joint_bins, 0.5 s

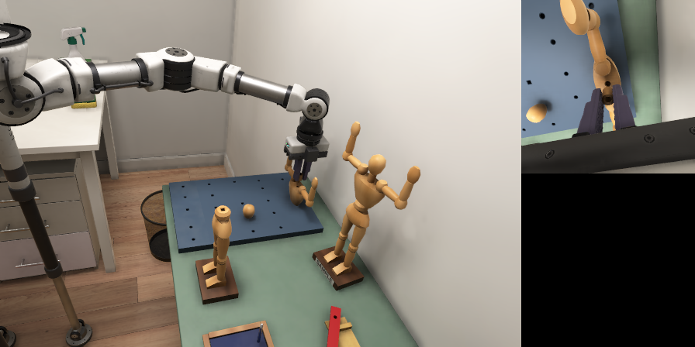R joints -40 88 96 61 89 84 60, 886 114 874, 0 0 -100, 99 16 0, 14. Torso joints 665. Base. Camera 600 -674 1457, 17 80 -58, 99 -13 11

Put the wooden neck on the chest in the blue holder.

129 123 131 125 131 123 129 0 128 128 128 128
